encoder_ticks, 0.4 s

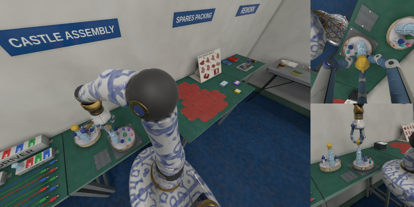R joints -17 6 8 114 -1 59 26, 401 156 222, 2 0 -100, 100 0 2, 30, tips 0 -23 145, 20 12 145, -20 11 145. Torso joints 515. Base. Camera 6 106 739, 56 -39 -73, -57 -82 0
1854,2121,2141,3346,2034,2715,2341,30,0,-23,145,20,12,145,-20,11,145,515,0,0,2048

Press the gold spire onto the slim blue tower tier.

1854,2124,2141,3368,2033,2681,2341,15,0,2,131,-13,-7,121,10,-8,124,515,0,0,2048
